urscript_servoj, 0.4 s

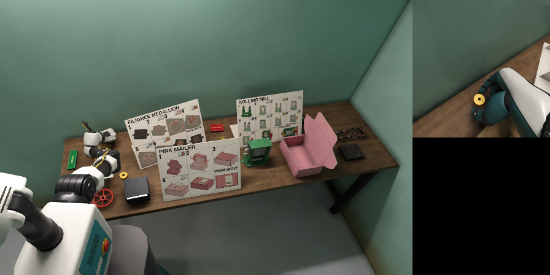R joints -5 50 46 9 -54 137, 199 -805 16, 31 -31 -90, -71 -70 0, 21, tips 15 21 124, 15 72 125, 6 43 74, -10 40 66, -21 39 59. Torso joints 432. Base. Camera -398 220 1319, 0 -63 -77, -100 -4 3
servoj([-0.0815, 0.8736, 0.8070, 0.1526, -0.9369, 2.3954])
rq_move(199)
set_thumb([0.015, 0.021, 0.124])
set_index([0.015, 0.072, 0.125])
set_middle([0.006, 0.043, 0.074])
set_ring([-0.010, 0.040, 0.066])
set_little([-0.021, 0.039, 0.059])
set_torso([0.432])
set_base([0.000, 0.000, 0.0000])

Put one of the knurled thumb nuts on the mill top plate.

servoj([-0.0795, 0.8706, 0.8034, 0.1456, -0.9353, 2.3991])
rq_move(211)
set_thumb([0.015, 0.027, 0.124])
set_index([0.015, 0.067, 0.125])
set_base([0.000, 0.000, 0.0001])
